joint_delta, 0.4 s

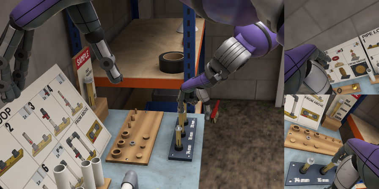R joints 84 106 -78 135 -137 66 -89, 347 -446 111, 0 0 -100, 71 -70 0, 48, tips 15 2 124, 15 87 126, 6 43 74, -10 40 66. L joints 141 11 -78 62 -104 94 -130, 603 4 448, 0 0 -100, -100 0 0, 96, tips 15 12 123, 21 -106 124, 4 -106 125, -13 -107 122. Torso joints 434. Base. Camera 527 355 597, -4 -89 -45, -99 8 -7

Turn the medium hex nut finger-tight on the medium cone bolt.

R495503506456517466465502t500500500i501506499m500500500r500500500 L500501500501500500501500 B500500500
